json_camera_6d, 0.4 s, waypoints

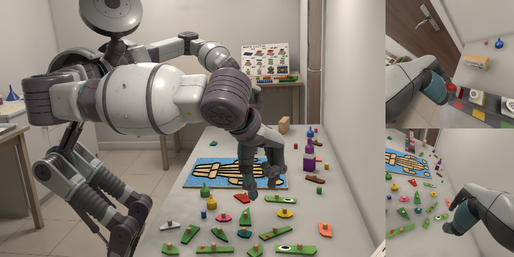R 153 125 803, 9 95 29, 76 -25 60, 25, tips 21 26 154, 23 89 155, 9 54 93. L 293 -89 1799, 8 95 30, -86 22 -46, 10, tips 22 -37 153, 23 -79 154, 8 -54 89. Base. Camera 557, -8 -95 -29
{"right": {"position": [0.153, 0.125, 0.803], "rotation": [-0.642, -0.172, 0.747, 0.762, -0.251, 0.597], "gripper": 0.025, "thumb": [0.021, 0.026, 0.154], "index": [0.023, 0.089, 0.155], "middle": [0.009, 0.054, 0.093]}, "left": {"position": [0.293, -0.089, 1.799], "rotation": [0.500, 0.223, -0.837, -0.862, 0.219, -0.457], "gripper": 0.010, "thumb": [0.022, -0.037, 0.153], "index": [0.023, -0.079, 0.154], "middle": [0.008, -0.054, 0.089]}, "base": [0.000, 0.000, 0.000]}

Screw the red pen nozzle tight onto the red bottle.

{"right": {"position": [0.153, 0.125, 0.803], "rotation": [-0.642, -0.172, 0.747, 0.762, -0.251, 0.597], "gripper": 0.025, "thumb": [0.021, 0.026, 0.153], "index": [0.023, 0.089, 0.155], "middle": [0.009, 0.054, 0.093]}, "left": {"position": [0.293, -0.087, 1.800], "rotation": [-0.113, 0.299, -0.948, -0.990, 0.045, 0.133], "gripper": 0.000, "thumb": [0.025, -0.064, 0.143], "index": [0.028, -0.051, 0.144], "middle": [0.008, -0.054, 0.084]}, "base": [0.000, 0.000, 0.000]}
